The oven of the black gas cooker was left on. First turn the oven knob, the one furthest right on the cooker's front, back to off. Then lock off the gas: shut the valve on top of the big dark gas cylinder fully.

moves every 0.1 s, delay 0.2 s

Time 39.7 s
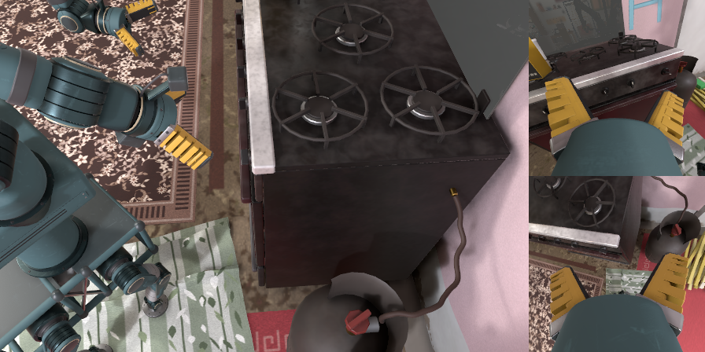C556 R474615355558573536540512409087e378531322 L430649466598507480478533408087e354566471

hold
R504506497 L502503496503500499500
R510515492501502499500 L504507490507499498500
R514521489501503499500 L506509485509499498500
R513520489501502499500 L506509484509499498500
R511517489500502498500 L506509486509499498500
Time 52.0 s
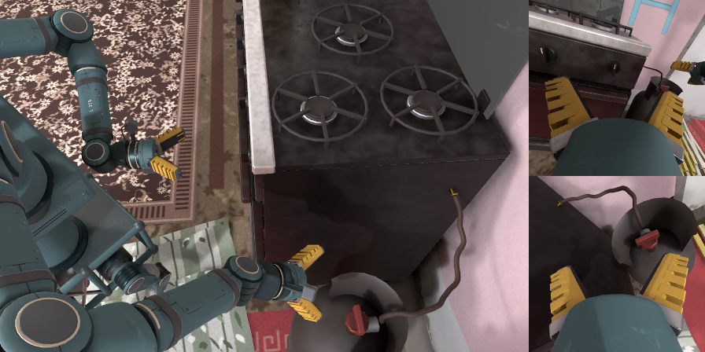C556 R529695319579559518494537407087e440610272 L453685396600500506506493400087e378653467

hold
hold
hold
hold
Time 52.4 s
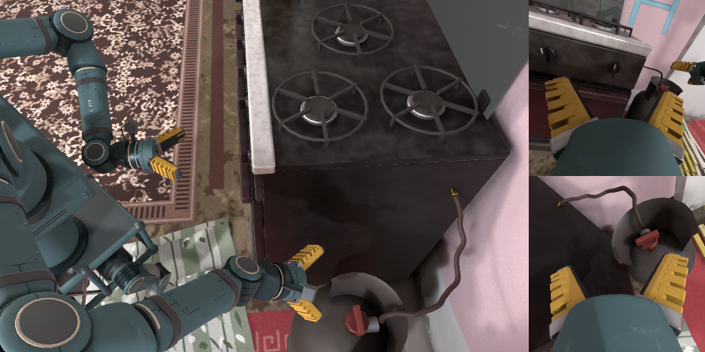C556 R529695319579559518494537407087e440610272 L453685396600500506506493400087e378653467

hold
hold
hold
hold
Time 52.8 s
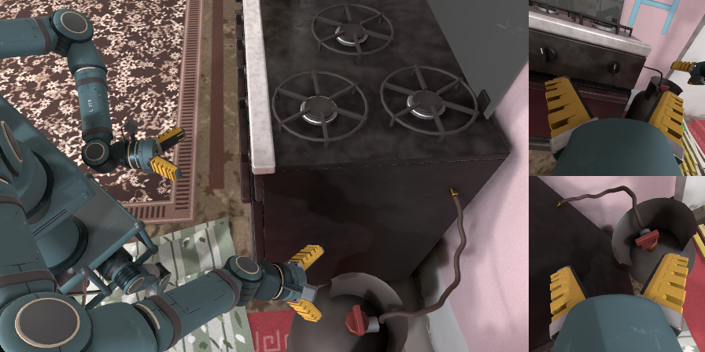C556 R529695319579559518494537407087e440610272 L453685396600500506506493400087e378653467

done
